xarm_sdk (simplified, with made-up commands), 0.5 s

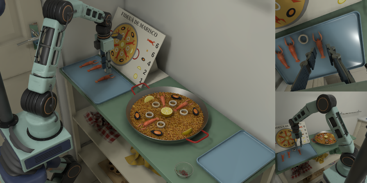R 484 236 863, 1 0 -100, -7 -100 0, 34. Base. Camera -302 -1101 1898, 47 63 -61, 80 -59 0
arm.set_servo_cartesian([484.4, 235.6, 862.7, -180.0, -0.6, -4.0])
arm.set_gripper_position(207)
base.move(0.0, 0.0, 0.0)

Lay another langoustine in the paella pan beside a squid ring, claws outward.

arm.set_servo_cartesian([482.8, 241.8, 850.7, -179.7, 0.0, -5.0])
base.move(0.0, -0.1, 0.0)
